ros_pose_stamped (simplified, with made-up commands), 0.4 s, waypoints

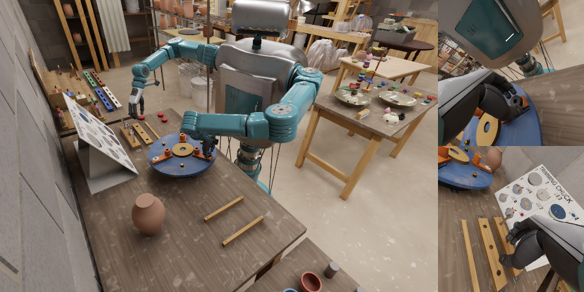R 399 -460 112, -1 0 -100, 92 39 0, 35, tips 15 22 124, 24 72 125, 6 71 126. L 390 25 125, 0 0 -100, 93 37 0, 29, tips 17 -27 124, 24 -71 125, 6 -72 124. Base. Camera 910 509 706, -61 -50 -61, -65 76 3
right_pose: {position: {x: 0.3994, y: -0.4602, z: 0.1119}, orientation: {x: -0.551, y: -0.834, z: 0.001, w: 0.003}}
right_gripper: {position: 0.0347}
right_thumb: {thumb_x: 0.0150, thumb_y: 0.0219, thumb_z: 0.1241}
right_index: {index_x: 0.0237, index_y: 0.0718, index_z: 0.1252}
right_middle: {middle_x: 0.0062, middle_y: 0.0715, middle_z: 0.1258}
left_pose: {position: {x: 0.3898, y: 0.0250, z: 0.1252}, orientation: {x: -0.562, y: -0.827, z: 0.000, w: 0.001}}
left_gripper: {position: 0.0291}
left_thumb: {thumb_x: 0.0166, thumb_y: -0.0274, thumb_z: 0.1243}
left_index: {index_x: 0.0238, index_y: -0.0710, index_z: 0.1250}
left_middle: {middle_x: 0.0058, middle_y: -0.0718, middle_z: 0.1243}
base: {forward: 0.0000, left: 0.0000, turn_left: 0.000}

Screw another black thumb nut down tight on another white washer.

right_pose: {position: {x: 0.3997, y: -0.4605, z: 0.1120}, orientation: {x: -0.551, y: -0.834, z: 0.001, w: 0.002}}
right_thumb: {thumb_x: 0.0151, thumb_y: 0.0213, thumb_z: 0.1240}
right_index: {index_x: 0.0237, index_y: 0.0719, index_z: 0.1252}
right_middle: {middle_x: 0.0062, middle_y: 0.0714, middle_z: 0.1258}
left_pose: {position: {x: 0.3898, y: 0.0248, z: 0.1248}, orientation: {x: -0.255, y: -0.967, z: 0.001, w: 0.000}}
left_gripper: {position: 0.0334}
left_thumb: {thumb_x: 0.0156, thumb_y: -0.0224, thumb_z: 0.1243}
left_index: {index_x: 0.0237, index_y: -0.0714, index_z: 0.1250}
left_middle: {middle_x: 0.0068, middle_y: -0.0714, middle_z: 0.1255}
